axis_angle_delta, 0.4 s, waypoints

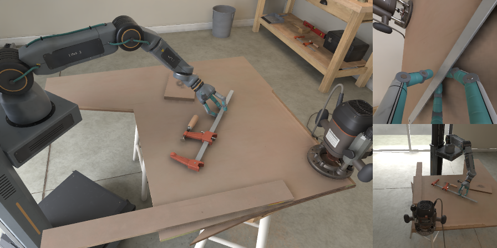R 595 -548 795, 8 -81 -58, -1 58 -81, 28, tips 0 -13 144, 18 18 147, -18 20 147. Camera -314 -840 1553, 65 34 -67, 49 -87 3

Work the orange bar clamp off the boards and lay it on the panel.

position: 0.0 0.3 -0.1; rotation: 1.00 0.10 0.01 18.3; gripper: 3.7; thumb: 0.0 -0.9 0.3; index: 0.8 -0.7 -0.2; middle: -0.7 -0.8 -0.2
